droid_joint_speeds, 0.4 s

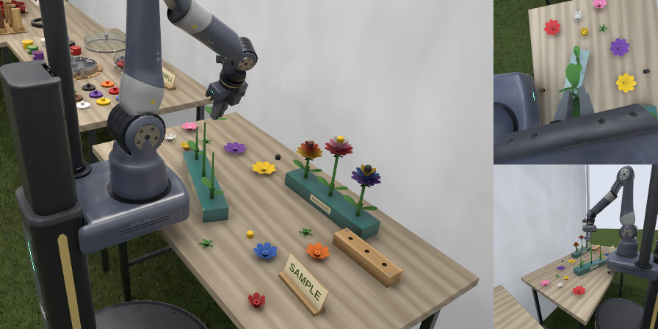R joints -1 12 114 27 60 66, 350 93 260, -6 40 -92, 99 17 1, 15. Torso joints 550. Base. Camera -359 -1013 876, 52 69 -51, 82 -57 6

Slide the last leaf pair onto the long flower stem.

[0.20, -0.35, 0.31, -0.05, 0.09, -0.12, 0.89, 0.000, 0.000, 0.000, 0.000]
